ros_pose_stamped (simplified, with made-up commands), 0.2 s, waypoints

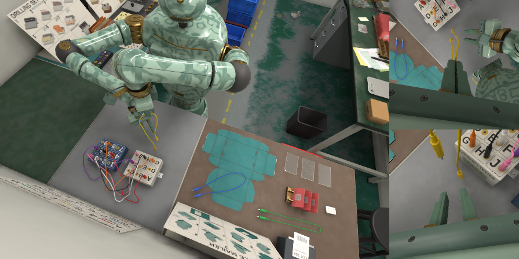R 473 -12 98, 33 51 -79, 84 -55 0, 22. L 499 34 344, 0 0 -100, -77 -64 0, 2. Base. Camera 761 273 875, -44 -11 -89, -36 93 6
right_pose: {position: {x: 0.4728, y: -0.0125, z: 0.0983}, orientation: {x: -0.833, y: -0.449, z: -0.284, w: 0.156}}
right_gripper: {position: 0.0216}
left_pose: {position: {x: 0.4994, y: 0.0338, z: 0.3438}, orientation: {x: -0.906, y: 0.423, z: 0.001, w: 0.001}}
left_gripper: {position: 0.0018}
base: {forward: 0.0000, left: 0.0000, turn_left: 0.000}

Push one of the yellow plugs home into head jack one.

right_pose: {position: {x: 0.4726, y: -0.0123, z: 0.0982}, orientation: {x: -0.833, y: -0.449, z: -0.284, w: 0.155}}
left_pose: {position: {x: 0.4902, y: 0.0379, z: 0.3433}, orientation: {x: -0.906, y: 0.423, z: 0.002, w: 0.001}}
left_gripper: {position: 0.0000}
base: {forward: 0.0000, left: 0.0002, turn_left: 0.000}
